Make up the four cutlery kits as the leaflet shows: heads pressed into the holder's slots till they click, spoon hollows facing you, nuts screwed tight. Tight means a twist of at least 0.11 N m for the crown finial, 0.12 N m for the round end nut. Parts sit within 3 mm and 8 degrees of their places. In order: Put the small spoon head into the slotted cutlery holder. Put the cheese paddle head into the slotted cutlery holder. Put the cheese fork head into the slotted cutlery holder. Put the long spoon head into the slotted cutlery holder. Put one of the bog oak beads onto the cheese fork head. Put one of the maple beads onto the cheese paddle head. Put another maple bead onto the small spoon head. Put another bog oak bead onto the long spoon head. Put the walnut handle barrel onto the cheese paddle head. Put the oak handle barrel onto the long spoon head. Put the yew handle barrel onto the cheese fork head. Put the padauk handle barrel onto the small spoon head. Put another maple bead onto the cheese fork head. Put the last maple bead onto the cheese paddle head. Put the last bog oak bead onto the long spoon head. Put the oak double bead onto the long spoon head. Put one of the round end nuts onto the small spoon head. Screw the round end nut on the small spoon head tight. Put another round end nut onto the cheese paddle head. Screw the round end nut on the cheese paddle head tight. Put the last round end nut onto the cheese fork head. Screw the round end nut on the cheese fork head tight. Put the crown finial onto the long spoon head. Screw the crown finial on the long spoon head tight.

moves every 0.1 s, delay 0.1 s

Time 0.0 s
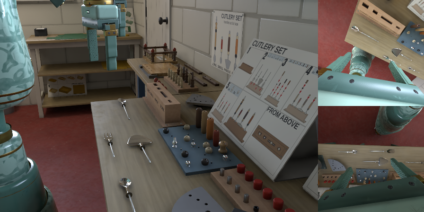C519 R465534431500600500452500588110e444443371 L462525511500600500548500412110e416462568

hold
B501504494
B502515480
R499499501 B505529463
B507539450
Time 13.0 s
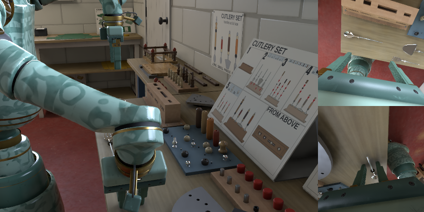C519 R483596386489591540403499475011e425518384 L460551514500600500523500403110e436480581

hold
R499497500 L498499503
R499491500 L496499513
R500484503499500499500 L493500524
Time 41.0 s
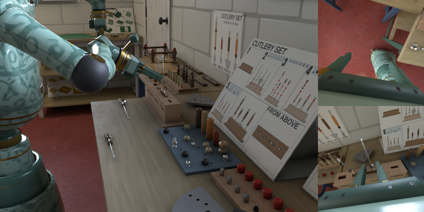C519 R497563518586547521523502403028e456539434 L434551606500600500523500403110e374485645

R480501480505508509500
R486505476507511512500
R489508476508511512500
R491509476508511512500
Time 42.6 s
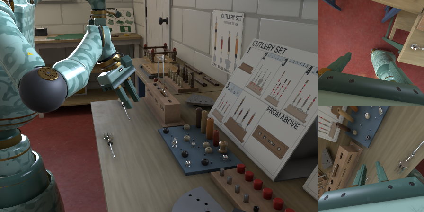C519 R478575479540591511447533422028e439541405 L434551606500600500523500403110e373485645

R491507478507511512500
R490506479508511513500
R490506479508511513500
R491506479507511513500
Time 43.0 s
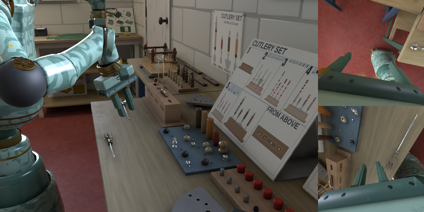C519 R474578469524596516428529436028e432534395 L434551606500600500523500403110e373485645

R491506479507511513500
R491506479508511512500
R491505479508511512500
R491505479508511513500
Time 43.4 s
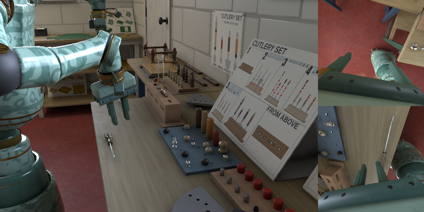C519 R470581459509597524414520453028e425526387 L434551606500600500523500403110e373485645

R491505480508511513500
R491506480507510512500
R492506481507509511500
R493507485506508510500
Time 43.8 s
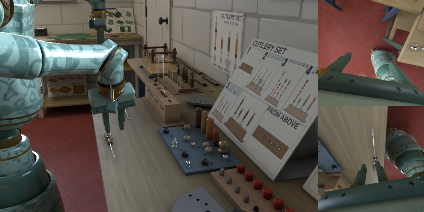C519 R467584450495594535405507469028e420517381 L434551606500600500523500403110e373485645

R495509489504506507500
R497510493502504504500
R498511497501502502500
R499509500
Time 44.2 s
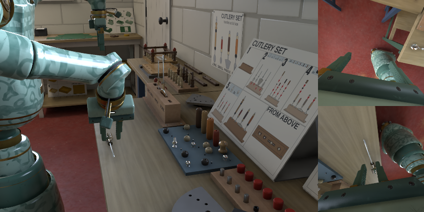C519 R465588446490591540403499477028e418513380 L434551606500600500523500403110e373485645

hold
R500500500
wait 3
R500501500
R500502500
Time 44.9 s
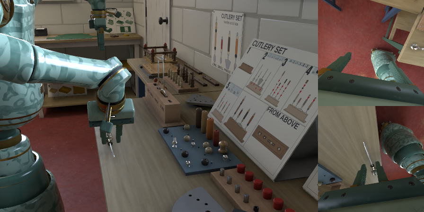C519 R465590446490591540403499477028e418515380 L434551606500600500523500403110e374485645

R499504500
R499504500
R499504500501499500500
R500504500
